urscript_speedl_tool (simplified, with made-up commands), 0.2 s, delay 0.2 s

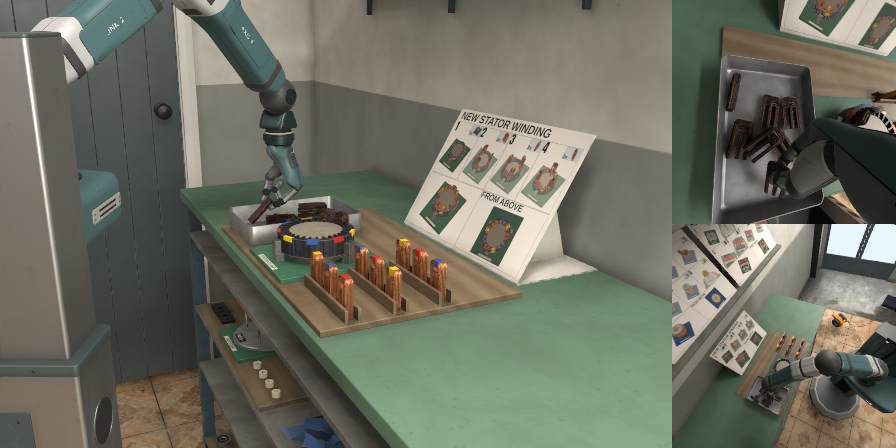R -148 379 1411, -57 80 21, 74 60 -29, 0, tips 14 36 124, 16 56 126, 6 45 63. Base. Camera 462, 0 29 96, 100 1 0

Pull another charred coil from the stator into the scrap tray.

speedl(in_tool([0.000, 0.001, 0.003, 0.00, 0.00, 0.00]), a=5)
rq_move(246)
set_thumb([-0.007, -0.054, 0.011])
set_index([-0.011, 0.059, 0.014])
set_middle([0.000, 0.000, 0.000])
set_base([0.000, 0.000, 0.00])
